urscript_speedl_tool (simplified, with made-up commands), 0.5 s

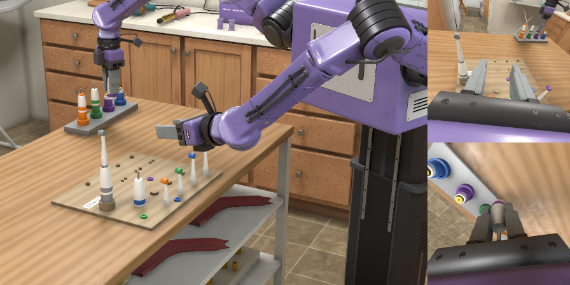R -304 622 1981, 1 100 -1, 57 -1 -82, 25. L -94 540 1421, -71 25 66, 68 1 73, 42. Base. Camera 742, 0 37 93, 100 0 0

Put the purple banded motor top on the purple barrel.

right: speedl(in_tool([0.031, -0.112, -0.010, 0.00, 0.00, -0.02]), a=5)
right: rq_move(209)
left: speedl(in_tool([0.000, 0.000, 0.000, 0.00, 0.00, 0.00]), a=5)
left: rq_move(142)
set_base([0.000, 0.000, 0.000])
